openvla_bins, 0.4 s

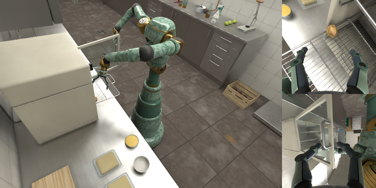R -208 -444 1374, 10 90 -42, 99 -3 16, 29, tips 0 -20 96, 0 20 97. L -248 -46 940, -25 97 6, -96 -24 -12, 81, tips 0 46 96, 0 -46 97. Camera 844, 9 -71 -70

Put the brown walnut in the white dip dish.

128 128 128 128 128 128 88 128 128 128 128 128 128 122 145 117 119 149 117 245 128 128 128 128 129 128
